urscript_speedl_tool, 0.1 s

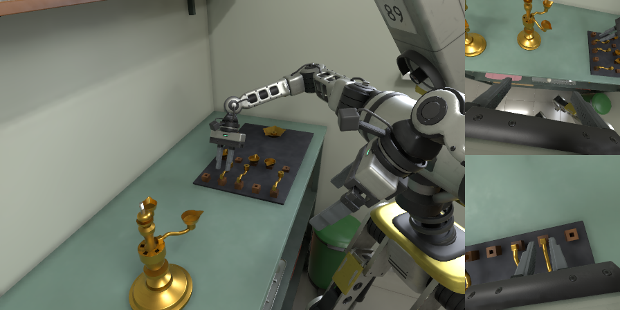R -53 592 909, -19 88 -45, -92 0 39, 25. L 150 338 410, -50 82 28, 50 0 87, 110. Base. Camera 665, -2 52 86, 100 3 0

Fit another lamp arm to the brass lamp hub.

speedl(in_tool([-0.037, 0.002, 0.060, 0.00, 0.00, 0.00]), a=5) # right
rq_move(198) # right
speedl(in_tool([0.000, 0.000, 0.000, 0.00, 0.00, 0.00]), a=5) # left
rq_move(0) # left
set_base([0.000, 0.000, 0.00])
